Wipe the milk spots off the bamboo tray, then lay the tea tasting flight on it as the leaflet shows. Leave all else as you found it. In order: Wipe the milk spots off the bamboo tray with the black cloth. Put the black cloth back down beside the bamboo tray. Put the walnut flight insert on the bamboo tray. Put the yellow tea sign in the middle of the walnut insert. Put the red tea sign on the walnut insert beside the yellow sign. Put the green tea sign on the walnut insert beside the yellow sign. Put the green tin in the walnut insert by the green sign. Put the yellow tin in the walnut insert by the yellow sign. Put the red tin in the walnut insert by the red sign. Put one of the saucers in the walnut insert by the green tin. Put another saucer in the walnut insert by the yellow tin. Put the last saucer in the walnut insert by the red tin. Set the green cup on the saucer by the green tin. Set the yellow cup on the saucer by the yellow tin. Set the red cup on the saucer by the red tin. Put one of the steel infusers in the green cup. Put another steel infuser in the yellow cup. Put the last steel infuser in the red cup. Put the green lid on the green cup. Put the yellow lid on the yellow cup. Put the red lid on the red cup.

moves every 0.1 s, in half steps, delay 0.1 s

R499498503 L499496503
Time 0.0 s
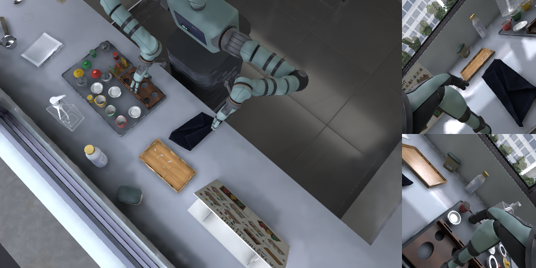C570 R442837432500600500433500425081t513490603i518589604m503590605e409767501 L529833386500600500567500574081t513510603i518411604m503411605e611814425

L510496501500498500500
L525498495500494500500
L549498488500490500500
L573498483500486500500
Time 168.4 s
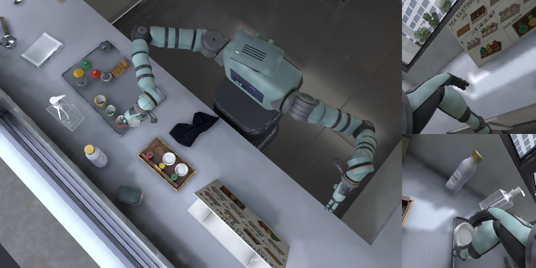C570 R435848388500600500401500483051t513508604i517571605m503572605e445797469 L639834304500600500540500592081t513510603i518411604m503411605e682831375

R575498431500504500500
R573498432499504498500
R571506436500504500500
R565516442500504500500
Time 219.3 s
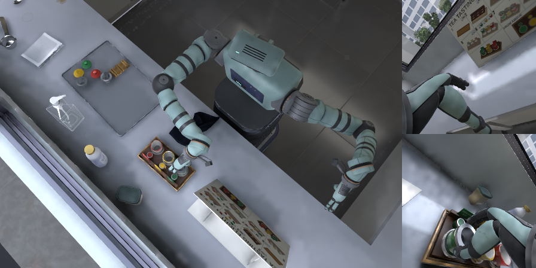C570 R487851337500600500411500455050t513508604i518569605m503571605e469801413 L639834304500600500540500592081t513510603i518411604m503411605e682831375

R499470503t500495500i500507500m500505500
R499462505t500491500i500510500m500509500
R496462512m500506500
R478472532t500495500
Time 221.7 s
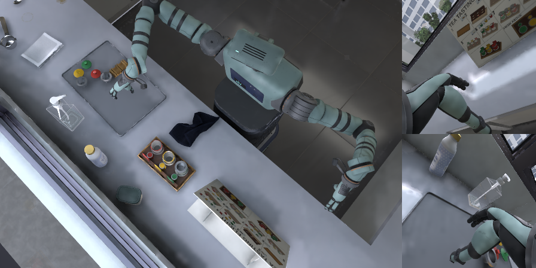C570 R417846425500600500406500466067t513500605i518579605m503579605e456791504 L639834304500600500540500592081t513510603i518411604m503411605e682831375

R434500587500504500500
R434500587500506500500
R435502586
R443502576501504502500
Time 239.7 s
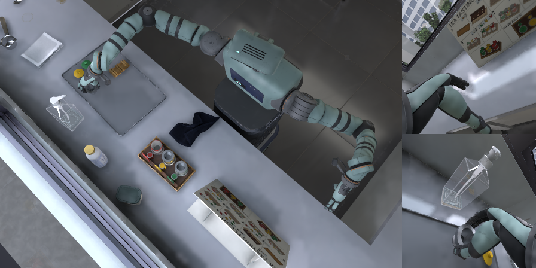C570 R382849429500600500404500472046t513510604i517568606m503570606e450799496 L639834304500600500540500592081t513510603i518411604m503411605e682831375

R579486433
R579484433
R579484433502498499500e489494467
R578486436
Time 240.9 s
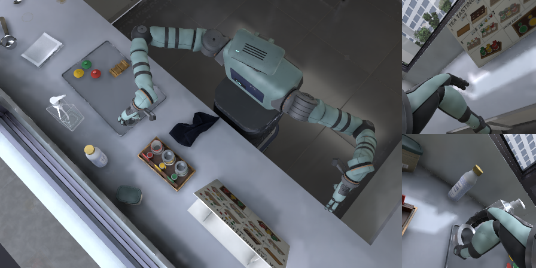C570 R431841387500600501404500471046t513510604i517568606m503570606e445797469 L639834304500600500540500592081t513510603i518411604m503411605e682831375

R577486437
R577486437
R573490439
R563502450
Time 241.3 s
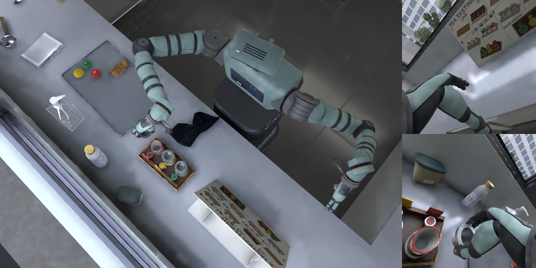C570 R448838372500600501404500471046t513510604i517568606m503570606e448794451 L639834304500600500540500592081t513510603i518411604m503411605e682831375

R549514461
R527520479
R510518494t499512499m501495499
R502510503
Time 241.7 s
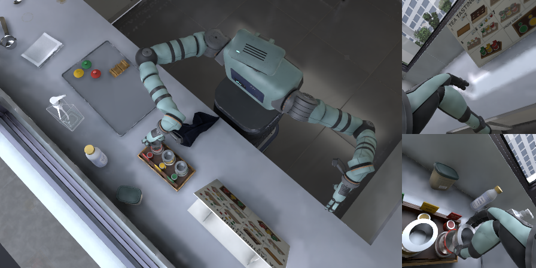C570 R459842363500600501404500471046t513510604i517568606m503570606e451794439 L639834304500600500540500592081t513510603i518411604m503411605e682831375

R500502504
hold
hold
hold
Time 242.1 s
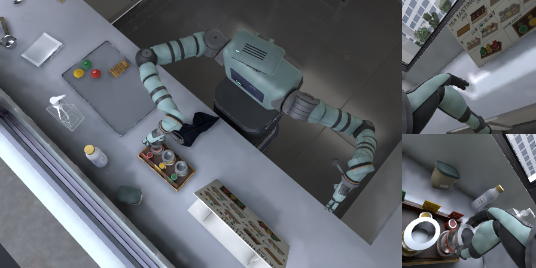C570 R459843363500600501404500471046t511510604i518567606m504570606e451795439 L639834304500600500540500592081t513510603i518411604m503411605e682831375

hold
hold
Rt502512499i500494499
R499496505
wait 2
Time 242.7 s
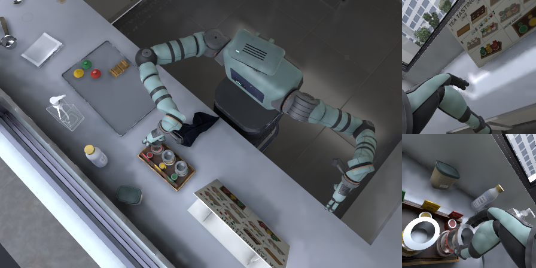C570 R459843363500600501404500471046t512510605i518567605m504570605e451795439 L639834304500600500540500592081t513510603i518411604m503411605e682831375

R499498503
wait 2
R498498501
R498500497
R498504497
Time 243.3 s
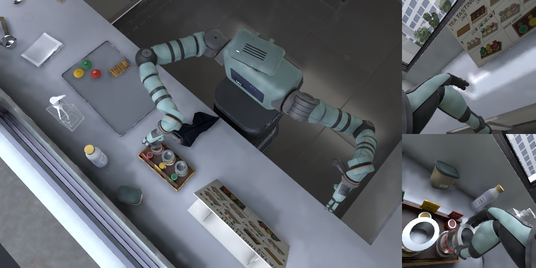C570 R459843363500600501404500471046t512510605i518567605m504570605e451795439 L639834304500600500540500592081t513510603i518411604m503411605e682831375

R499506498
R498506501
R499508503
R499508503
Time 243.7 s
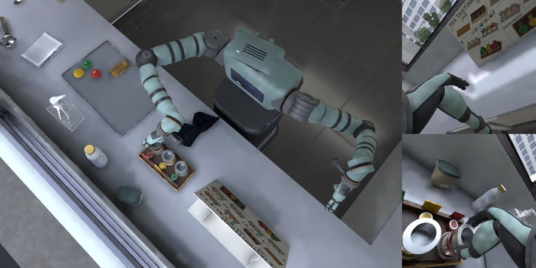C570 R458845362500600501404500471046t512510605i518567605m504570605e451796438 L639834304500600500540500592081t513510603i518411604m503411605e682831375

R499508503
R501508502
R501508502
R499508503
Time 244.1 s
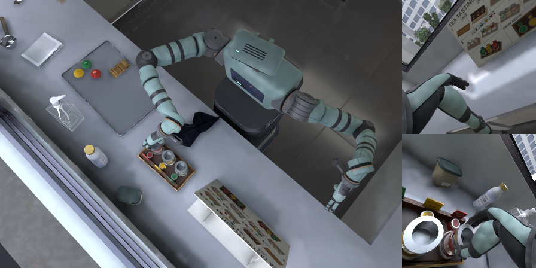C570 R458848362500600501404500471046t512510605i518567605m504570605e451798438 L639834304500600500540500592081t513510603i518411604m503411605e682831375

R500508504
R502510503
R501508502
R499508503t502512499m500495499
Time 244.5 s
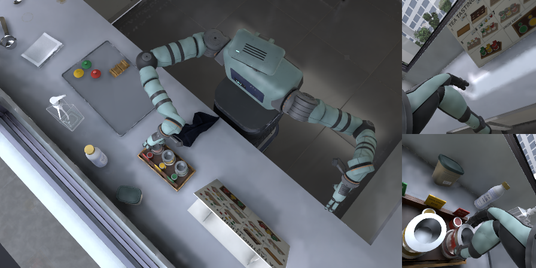C570 R459850362500600501404500471046t512510605i518567605m504570605e451799438 L639834304500600500540500592081t513510603i518411604m503411605e682831375

R499504503
hold
R499502503
hold
hold
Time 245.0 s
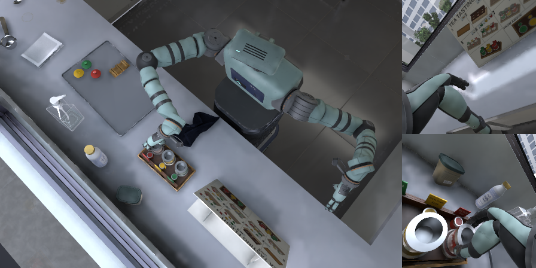C570 R458851362500600501404500471046t513510605i518567605m504570605e451800438 L639834304500600500540500592081t513510603i518411604m503411605e682831375

Rt501506500i500497500m500498500
Rt500499500i500501500m500501500
R499500503
R499498503t500498500i500502500m500502500
R499488503t500498500i500502500m500502500
R500474504t500497500i500504500m500504500
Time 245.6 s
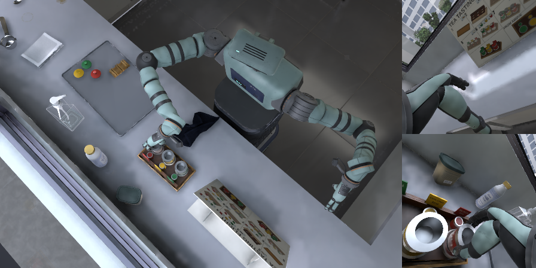C570 R458851362500600501404500471049t513508605i518568605m504571605e451800438 L639834304500600500540500592081t513510603i518411604m503411605e682831375

R499464505t500492500i500510500m500509500
R498462508t500491500i500510500
R484470524m500505500
R464484545500502500500
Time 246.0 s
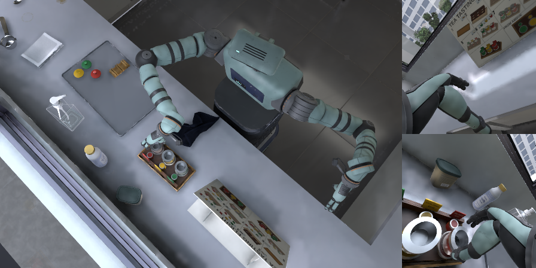C570 R458845362500600500404500471064t513501605i518577605m503579605e451796439 L639834304500600500540500592081t513510603i518411604m503411605e682831375

R446494565500504500500t499499500
R438500580500504500500i500499500m500499500
R435502586500504500500t500506500i500493500m500494500
R432502585500504500500t500511500i500488500m500488500
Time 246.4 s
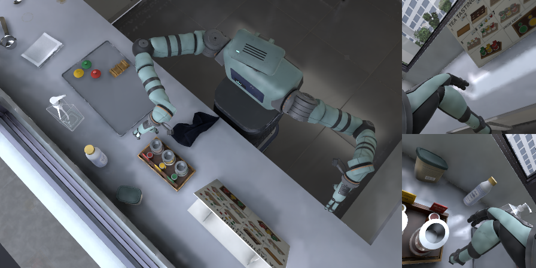C570 R448843375500600500404500473070t513498605i518580605m503580605e447796453 L639834304500600500540500592081t513510603i518411604m503411605e682831375

R432502585500504500500t500511500i500488500m500488500
R434504584500504500500t500511500i500488500m500488500
R434504584t500510500m500489500
R432502585501504502500t500510500m500495500
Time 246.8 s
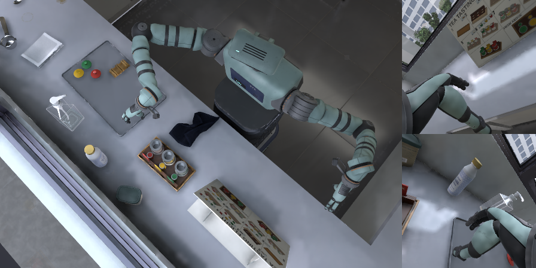C570 R435844391500600500403500475048t513507605i518568605m503569605e445796474 L639834304500600500540500592081t513510603i518411604m503411605e682831375

R432502585t500499500i500499500m500499500
R434502584500504500500t500503499i500495499m500498499
R432502585500506500500t500501500i500497500m500498500
R432502585i500499500m500499500
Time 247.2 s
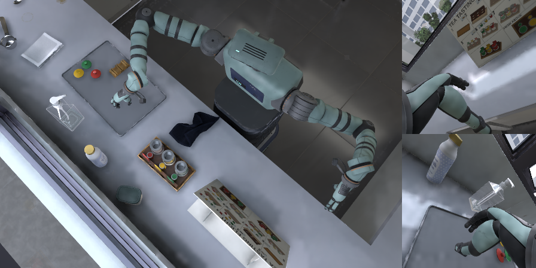C570 R418846412500600500403500478035t513514605i518562605m503562605e449795492 L639834304500600500540500592081t513510603i518411604m503411605e682831375

R433504583500504500500t500506499i500498500m500498500
R434504584500504500500t500501500i499500500m500499500
R434502584500504500500t500505500i500497500m500498500
R434502584500504500500t500500501i500501500m500500501
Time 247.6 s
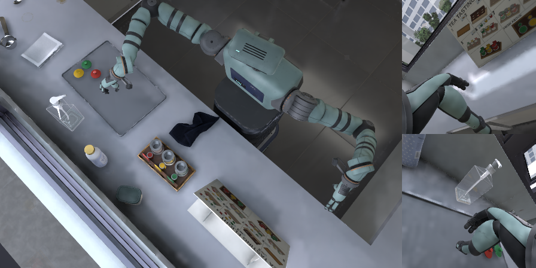C570 R403847430500600500402500481027t513519604i518559605m504560605e455792504 L639834304500600500540500592081t513510603i518411604m503411605e682831375

R434502584500504500500m500501500
R434502584501504502500t500499500m500501500
R434502584499504503500
R436502583499504503500
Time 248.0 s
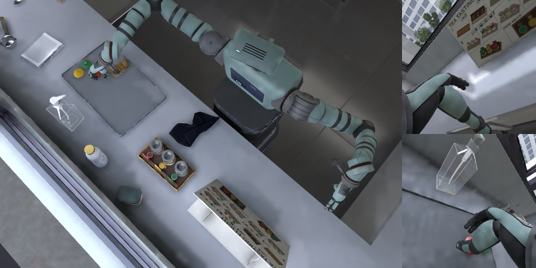C570 R388848449500600500401500484028t513519605i518560605m504560605e458791509 L639834304500600500540500592081t513510603i518411604m503411605e682831375

R436502583501504502500
R434504584500504500500
R439504577500504500500
R448502564501504502500
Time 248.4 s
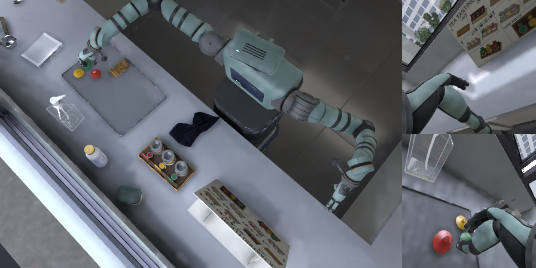C570 R375849465500600500401500486028t513519605i518560605m504560605e458792509 L639834304500600500540500592081t513510603i518411604m503411605e682831375

R462500549
R476498533
R489498516
R499498505
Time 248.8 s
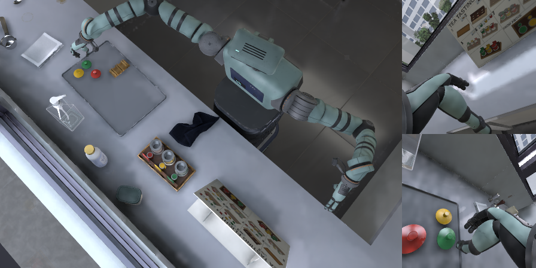C570 R364850478500600500401500488028t513519605i518560605m504560605e456795506 L638833304500600500540500592081t513510603i518411604m503411605e682831375

R501496502
hold
hold
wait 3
R503498498
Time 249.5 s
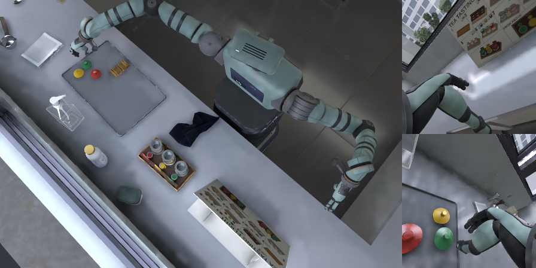C570 R363850479500600500401500488028t513519605i518560605m504560605e455796506 L638833304500600500540500592081t513510603i518411604m503411605e682831375

hold
hold
hold
R503504493500502500500
R505512485
